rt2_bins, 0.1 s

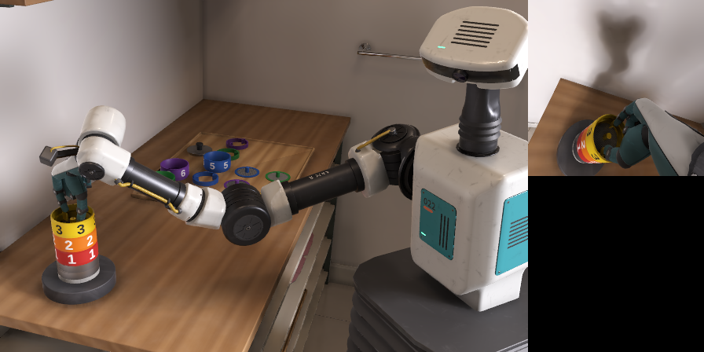R 644 -444 977, 1 0 -100, 39 -92 0, 23, tips 15 20 124, 15 73 125, 7 43 74, -10 40 66, -21 39 59. Base. Camera 784 638 1543, -43 -80 -42, -89 45 4

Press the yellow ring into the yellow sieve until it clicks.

0 128 128 125 128 128 128 193 128 128 128 128 128 128 128 128 128 128 128 128 128 128 128 128 128 128
